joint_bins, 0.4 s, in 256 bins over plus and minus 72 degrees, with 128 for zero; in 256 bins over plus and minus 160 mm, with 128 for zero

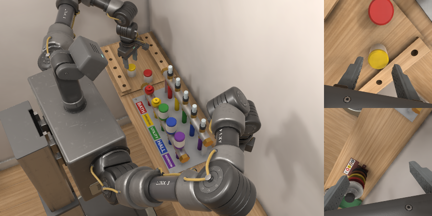R joints 154 43 -131 122 -75 41 -153, 405 -335 387, 0 0 -100, 76 65 0, 110. L joints 106 62 -123 118 -70 -2 -102, 418 424 92, 0 0 -100, -90 -43 0, 53. Torso joints 735. Base. Camera -54 -722 1422, 28 51 -81, 87 -50 -1

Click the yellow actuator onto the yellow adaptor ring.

128 128 128 128 128 128 128 255 124 127 128 126 131 125 127 124 128 128 128 128
